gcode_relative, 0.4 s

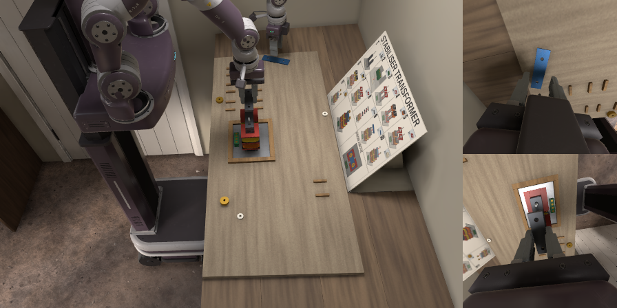R 388 -104 198, 0 0 -100, -100 0 0, 25. L 497 293 72, 0 -1 -100, -38 -92 1, 42. Base. Camera 411 -958 1007, -7 62 -78, 100 1 -9

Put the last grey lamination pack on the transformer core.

T1 G91 G1 X-1.9 Y-14.5 Z-12.3 A-0.1 B-0.1 C0.3 S0.3
T2 G91 G1 X-1.0 Y1.8 Z-33.0 A0.0 B0.1 C-0.5 S42.5
